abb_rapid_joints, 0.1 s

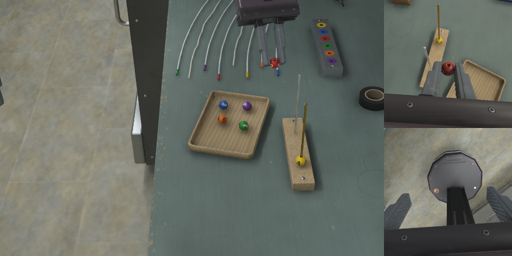R joints 148 10 -100 114 -63 52 -159, 304 43 309, 0 0 -100, 0 -100 0, 110. L joints 29 107 -49 79 -39 53 -128, 438 589 173, 53 -46 -72, -65 -76 0, 19. Torso joints 680. Camera 994 -236 817, -53 57 -63, 75 66 -4
T_ROB_R: MoveAbsJ [147.9,10.5,-100.2,113.9,-62.5,51.6,-158.6], vmax, fine, tool0;
T_ROB_R: g_MoveTo 110.0;
T_ROB_L: MoveAbsJ [28.6,107.0,-48.6,78.9,-38.9,52.9,-128.4], vmax, fine, tool0;
T_ROB_L: g_MoveTo 18.6;
Set_torso [679.6];

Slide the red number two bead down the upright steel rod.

T_ROB_R: MoveAbsJ [148.2,10.5,-100.3,113.7,-62.7,52.0,-158.9], vmax, fine, tool0;
T_ROB_L: MoveAbsJ [44.0,105.8,-65.0,79.6,-20.4,52.9,-113.2], vmax, fine, tool0;
T_ROB_L: g_MoveTo 0.0;
Set_torso [677.6];
